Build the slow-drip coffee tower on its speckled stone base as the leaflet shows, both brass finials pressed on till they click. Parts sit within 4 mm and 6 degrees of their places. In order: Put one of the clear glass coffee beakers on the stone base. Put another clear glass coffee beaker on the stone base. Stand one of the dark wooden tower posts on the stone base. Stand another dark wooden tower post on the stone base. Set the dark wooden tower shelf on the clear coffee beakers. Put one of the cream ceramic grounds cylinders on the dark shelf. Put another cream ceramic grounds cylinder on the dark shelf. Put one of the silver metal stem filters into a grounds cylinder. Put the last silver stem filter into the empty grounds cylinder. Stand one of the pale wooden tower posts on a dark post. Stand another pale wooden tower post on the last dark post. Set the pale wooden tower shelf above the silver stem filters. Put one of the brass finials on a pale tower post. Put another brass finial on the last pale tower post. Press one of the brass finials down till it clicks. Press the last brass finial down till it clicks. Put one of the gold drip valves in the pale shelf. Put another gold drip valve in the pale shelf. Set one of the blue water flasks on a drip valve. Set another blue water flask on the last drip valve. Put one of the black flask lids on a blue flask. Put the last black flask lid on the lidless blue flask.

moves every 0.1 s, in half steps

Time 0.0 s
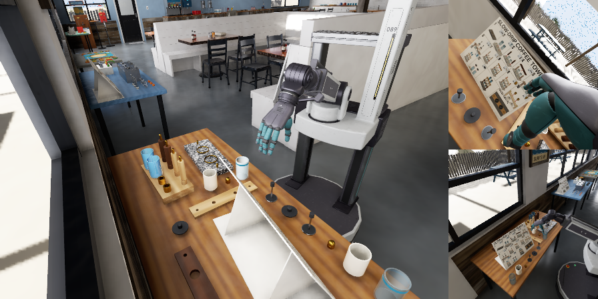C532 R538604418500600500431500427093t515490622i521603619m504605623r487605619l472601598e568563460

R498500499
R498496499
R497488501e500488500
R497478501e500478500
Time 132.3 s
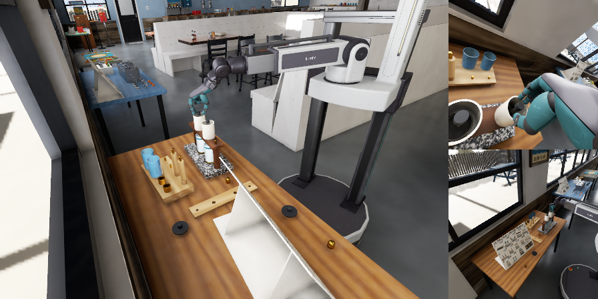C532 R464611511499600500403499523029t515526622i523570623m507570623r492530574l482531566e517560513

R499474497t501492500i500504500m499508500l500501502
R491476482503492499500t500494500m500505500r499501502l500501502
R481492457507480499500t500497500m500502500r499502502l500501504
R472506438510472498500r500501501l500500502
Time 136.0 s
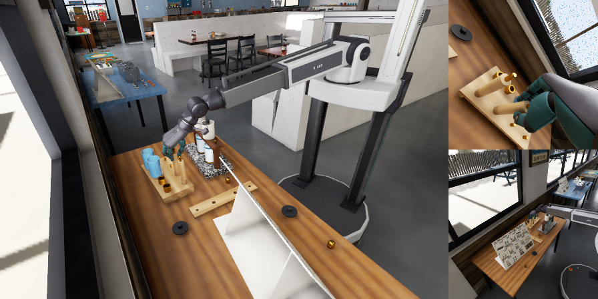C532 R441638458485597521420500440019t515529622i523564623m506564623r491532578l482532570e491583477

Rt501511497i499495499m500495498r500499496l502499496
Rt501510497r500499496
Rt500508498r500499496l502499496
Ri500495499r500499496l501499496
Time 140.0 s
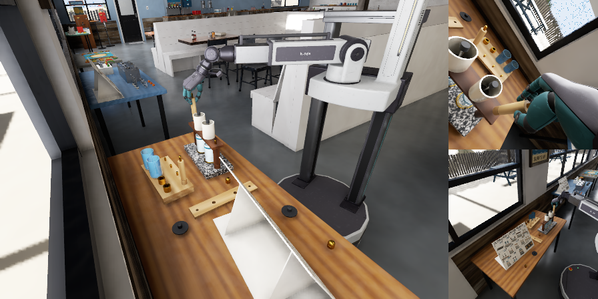C532 R456603526487597521420502440017t516531621i524563623m506564623r492529564l483531557e508553535

R499508497
Rt501509498i499495499m500495498
R498506499t501510497m500494498
Rt501511497i499494499
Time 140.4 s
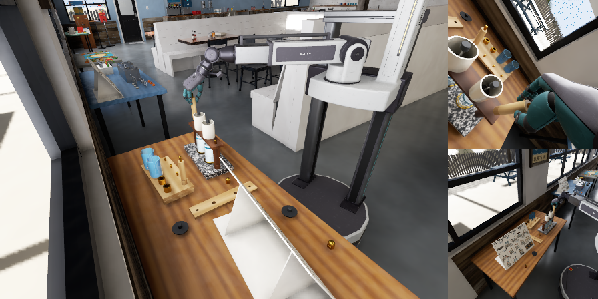C532 R456603526487597521420502440017t516531621i524563623m506563623r492529564l483531557e508553535

hold
R498498499
R498486499
R498482499
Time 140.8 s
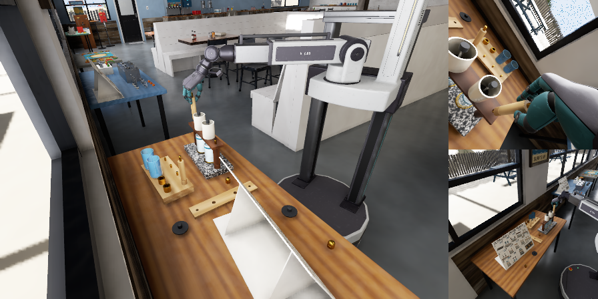C532 R456602526487597521420502440017t516531621i524563623m506563623r492529564l483531557e508552535

R499488497
hold
hold
hold
R500500500496500503500
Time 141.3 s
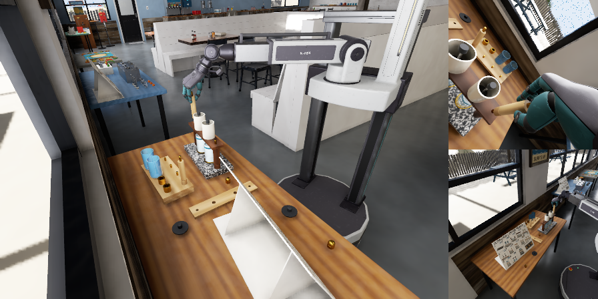C532 R456601526487597521420502440017t516531621i524563623m506563623r492529564l483531557e508551535

R501500503496500505500
R502504501
R499506497499500502500
R499508497
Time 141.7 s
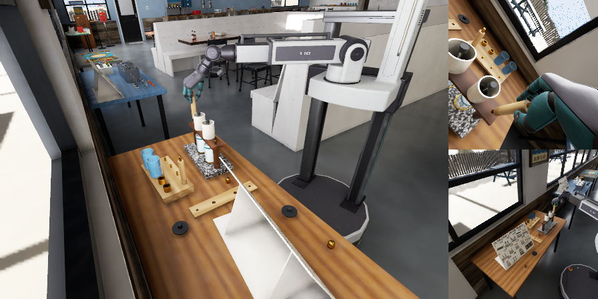C532 R456602526485597519420499440017t516531621i524563623m506563623r492529564l483531557e509552536

R499510497
R499512497
R499512497
R501508498
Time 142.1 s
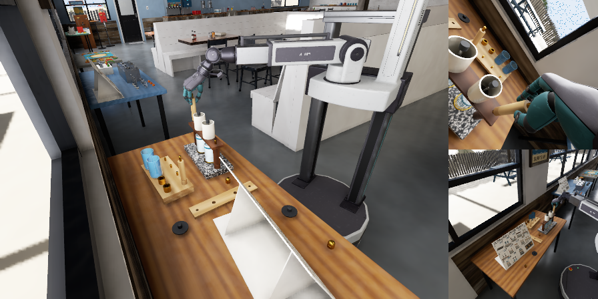C532 R456604526485597519420499440017t516531621i524563623m506563623r492529564l483531557e509554536

hold
hold
R498500499
R498502499t501508498i499495499m500495498
R499512497t500503499i500498499m500498499r500500499
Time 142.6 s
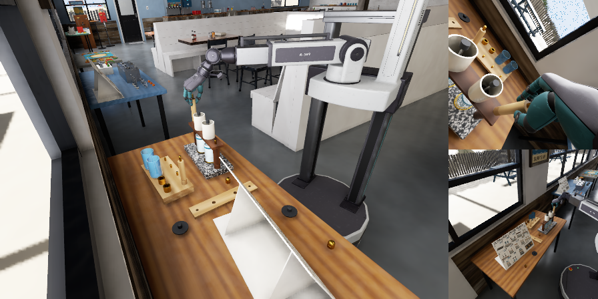C532 R456605526485597519420499440017t516531621i524563623m507563623r492529564l483531557e509555536

R499522497t500499500i500501500m500501500r500500499
R499516497r499500500
Ri500501500m500501500r499500500
Rt500499500i500501500m500501500r500500499
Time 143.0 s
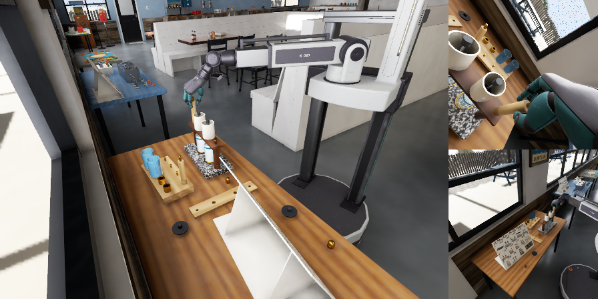C532 R456607526485597519420499440020t515529622i524565623m507565623r492529565l483531557e509557536

Rt500497500i500503500m500503500r500500499
Rt500493500i500507500m500507500r500500503l500500503
Rt500491500i500509500m500509500r499501506l500500505
Rt500494500i499507500l500501510
